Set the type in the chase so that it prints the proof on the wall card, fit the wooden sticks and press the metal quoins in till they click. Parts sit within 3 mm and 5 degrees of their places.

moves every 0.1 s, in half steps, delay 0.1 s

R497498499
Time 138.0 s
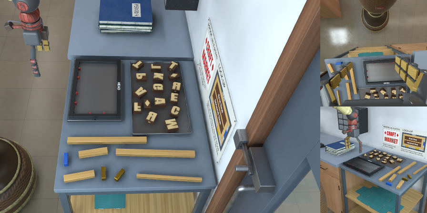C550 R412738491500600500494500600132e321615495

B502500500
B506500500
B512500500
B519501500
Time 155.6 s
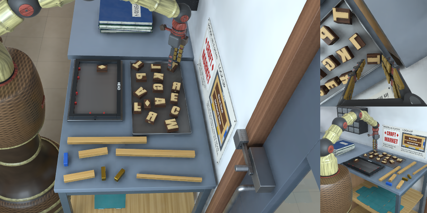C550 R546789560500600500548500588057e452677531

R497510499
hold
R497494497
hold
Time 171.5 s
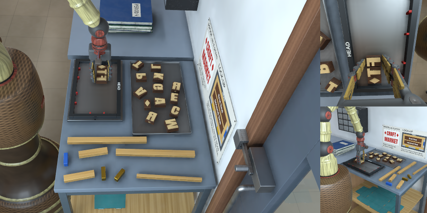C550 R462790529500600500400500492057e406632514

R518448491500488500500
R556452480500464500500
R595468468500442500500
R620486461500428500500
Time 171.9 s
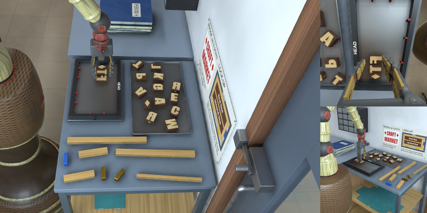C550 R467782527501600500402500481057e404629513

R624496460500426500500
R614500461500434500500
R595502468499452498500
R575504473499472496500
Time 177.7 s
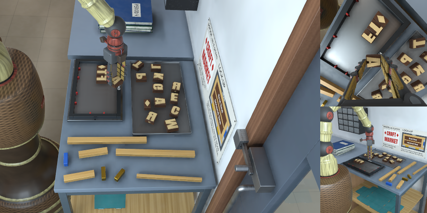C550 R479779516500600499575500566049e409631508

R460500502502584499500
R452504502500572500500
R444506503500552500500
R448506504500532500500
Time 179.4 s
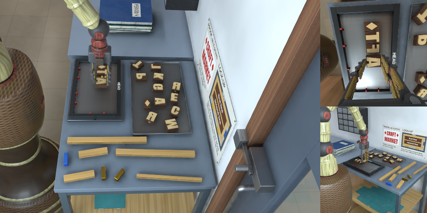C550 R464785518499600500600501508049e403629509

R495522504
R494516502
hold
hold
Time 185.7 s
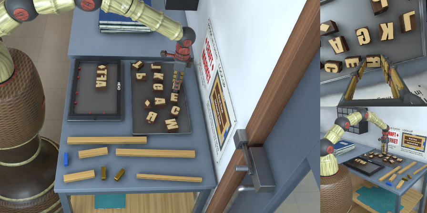C550 R549791526500600500516500599049e454675514

R476422494500510500500
R447428487500524500500
R410452479500544500500
R382480473501558502500
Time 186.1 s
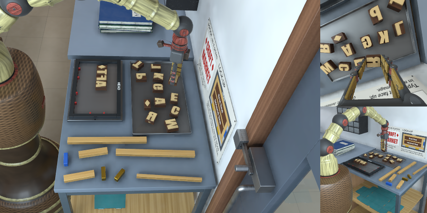C550 R542778524501600500528500596049e448664513

R373492472501562502500
R373496472501564502500
R373498472501564502500
R373498472501564502500
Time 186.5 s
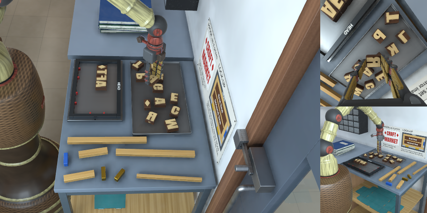C550 R517776519501600500567499574049e432646510

R371498472501564504500
R373498472501564504500
R373498473501562502500
R382502474499556503500
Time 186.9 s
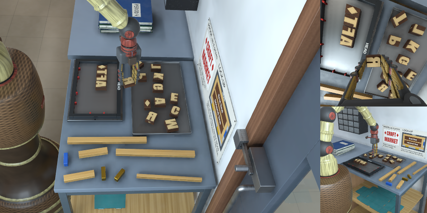C550 R491777513501600500593499537049e416635507

R394506477499544503500
R412512479501528502500
R431514485501514502500
R451514488501506502500
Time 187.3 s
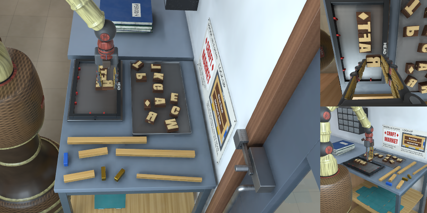C550 R470779509501600500600499510049e403628505

R470508494
R483504495
R490500497
R494498496
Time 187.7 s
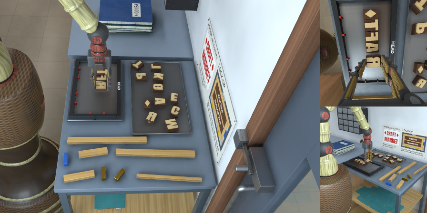C550 R465781508500600500600500508049e401628504

hold
R497498499
hold
hold
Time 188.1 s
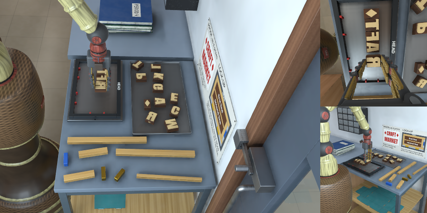C550 R464781508500600500600500508049e400628504

hold
R499512498
R499526498
R497536499
R498532501
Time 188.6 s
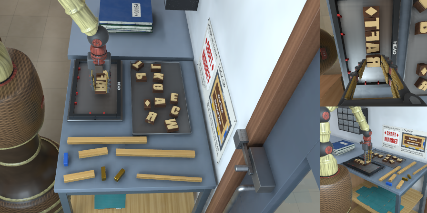C550 R465785508500600500600500508049e403629504

R494526502
R492516503
R496506501
R496502499
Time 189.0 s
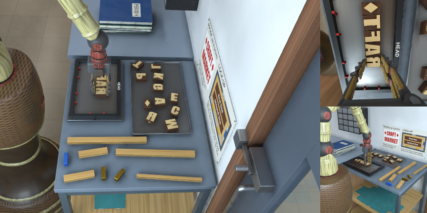C550 R464790508500600500600500508049e407632505

hold
hold
R497502499500500500510
R496502499500500500508
hold
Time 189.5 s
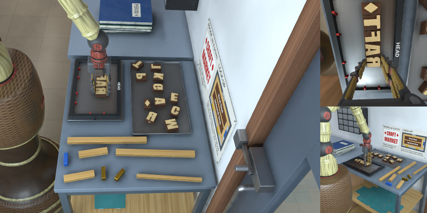C550 R464790508500600500600500508049e407632505

hold
hold
hold
hold
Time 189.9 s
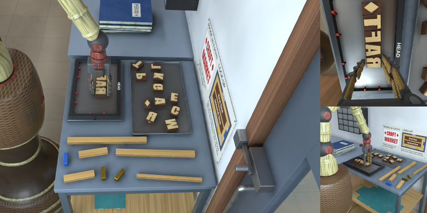C550 R464791508500600500600500508057e407632505

hold
R499486498
R499466498
R513448495500494500500
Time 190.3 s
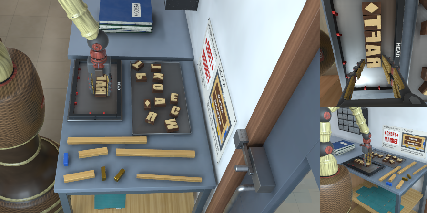C550 R464789508500600500600500508057e407632505

R536440489500484500500
R570452481500470500500
R601474472500456500500
R618494468500448500500
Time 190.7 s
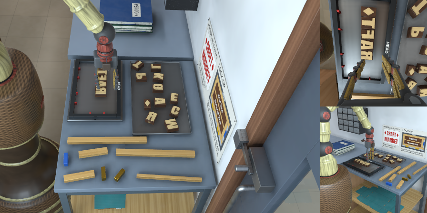C550 R474779506500600500597500523057e404629504

R623498468500444500500
R621496469499444498500
R618494468499446498500
R620494467499446498500
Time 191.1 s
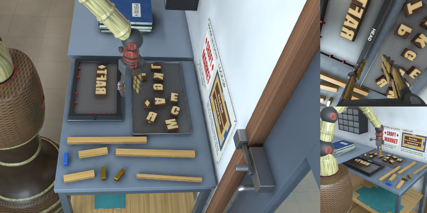C550 R500779500499600500581501559057e419637501

R623496468499446498500
R621498469499446498500
R619498470499446498500
R611500471501452496500
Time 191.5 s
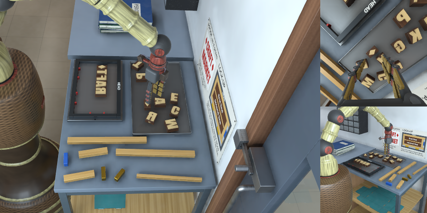C550 R525779494498600500552501585057e435649498

R599506475501464496500
R580510480499476496500
R562514484499488498500
R543512489
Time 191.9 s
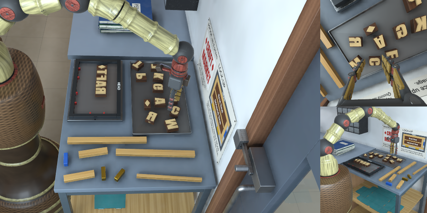C550 R545781489499600500530500595057e448664495

R525508493
R512502498
R504500499
R502498499
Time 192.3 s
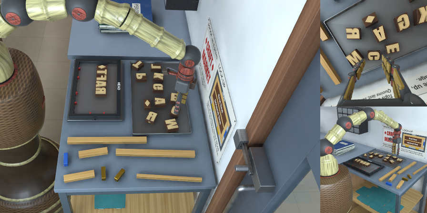C550 R550783488499600500530500595057e453671494

R500498500
hold
hold
Re510506498
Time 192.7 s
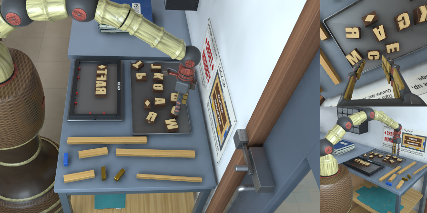C550 R550784488499600500530500595057e453672494

hold
hold
hold
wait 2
R496496501
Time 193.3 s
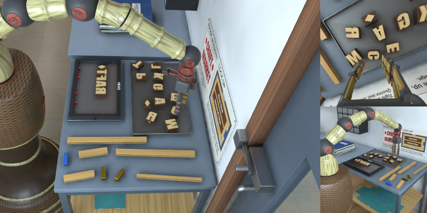C550 R550784488500600500530500595057e453671494

hold
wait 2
R484504504
R473514508500502500500
R475524507
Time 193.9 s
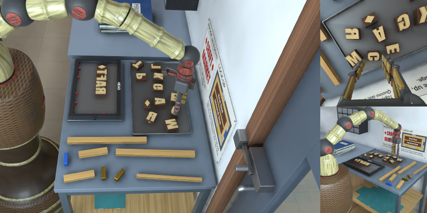C550 R548786489499600500530500595057e452669495

R487526505
R494530502
R498524501
R497512499
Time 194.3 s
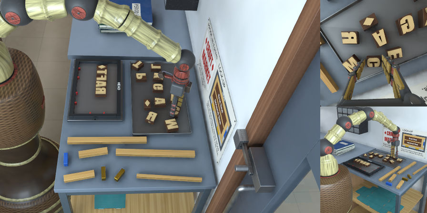C550 R546791489499600500531500595057e453671495

hold
hold
hold
R498496501499500498483
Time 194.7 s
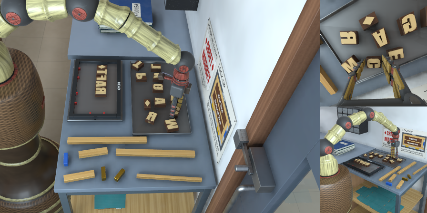C550 R546792489499600500531500595057e453672495

hold
hold
hold
hold
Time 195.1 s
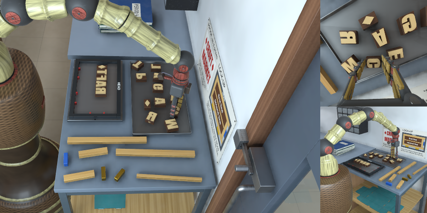C550 R546792489500600500531500595052e453671495

hold
hold
hold
R497494499
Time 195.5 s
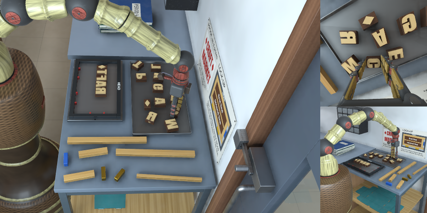C550 R546792489500600500531500595049e453671495

R497476499
R496454499500498500500
R484430502500490500500
R463424503500476500500
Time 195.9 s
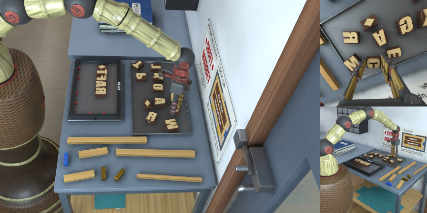C550 R546787489500600500530500596049e451669495

R436440506500452500500
R412468509501434502500
R400490511501424502500
R399496509501422502500
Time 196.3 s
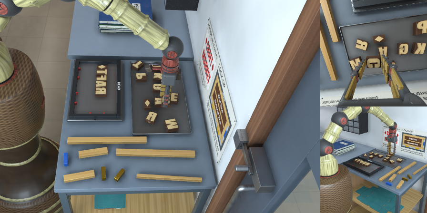C550 R532777491501600500493500600049e441654496

R399498509499422503500
R399498509499422503500
R400498511499422503500
R397498510501424502500
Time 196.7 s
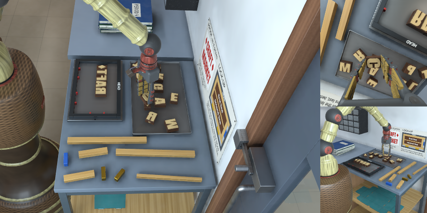C550 R512777492501600500441501581049e429643497

R397496510501424502500
R399496509501422502500
R399498509499422503500
R399500509499424503500
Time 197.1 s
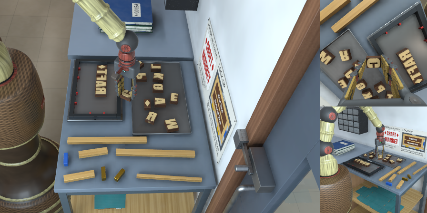C550 R491777495501600500407501538049e416634498

R403502507501434502500
R407508508501448502500
R424512506501470502500e475486503
R440514505501486502500
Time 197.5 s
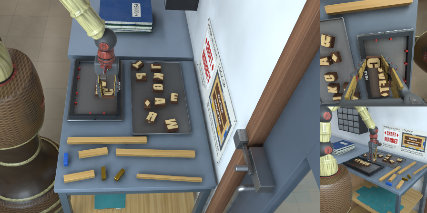C550 R472778496501600500400501495049e405628499

R463510503
R477508500
R487502500500500500500
R491498499
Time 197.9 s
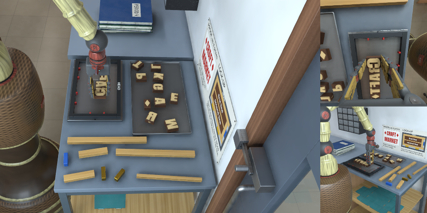C550 R465781497500600500400500492049e402627499

hold
R497496499
hold
hold
hold
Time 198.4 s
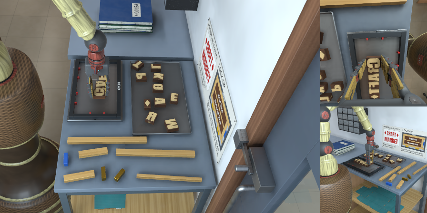C550 R464781497500600500400500492049e401627500

hold
hold
R499498498
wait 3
R499510496
R499524496
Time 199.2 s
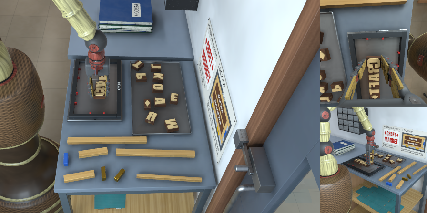C550 R464781497500600500400500492049e402627499

R501532497
R502530499
R501524502
R499518503
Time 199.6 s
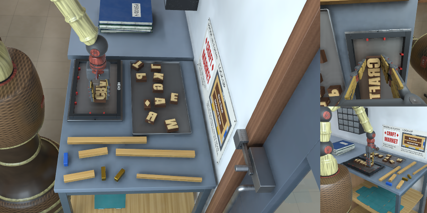C550 R465787497500600500400500492049e406630499

hold
R498500501
hold
hold
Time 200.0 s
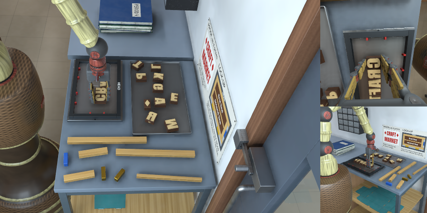C550 R465790497500600500400500492049e408631499

R498500501500500500510
R498500501500500500508
hold
hold
hold
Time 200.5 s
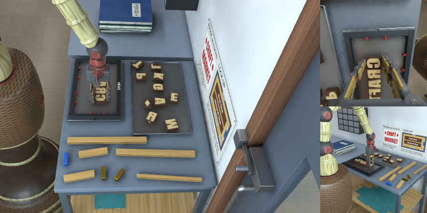C550 R465790497500600500400500492057e408632499

hold
R497484499
R499466498
R512452498500512500500
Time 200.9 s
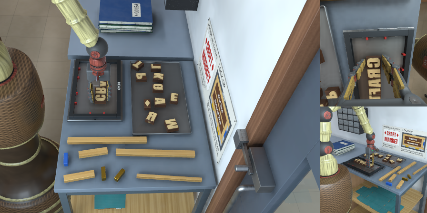C550 R465787497500600500400500492057e406630499

R531452497500534500500
R552464498500556500500
R568480499500570500500
R574494499500576500500
